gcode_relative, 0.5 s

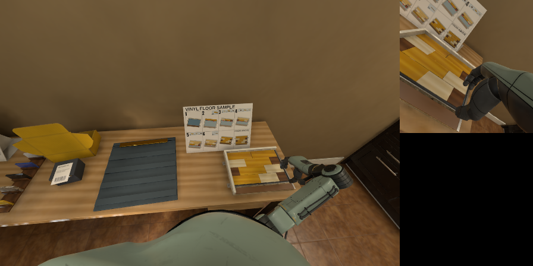R 623 -260 940, 2 1 -100, 89 46 2, 60, tips 20 16 149, 31 96 150, 8 96 150, -13 49 80. Base. Head 23 49. Camera 102 30 1683, 61 26 -75, 39 -92 0

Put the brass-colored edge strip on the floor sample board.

G91 G1 X-22.3 Y94.5 Z35.4 A0.3 B-1.1 C0.6 S60.5
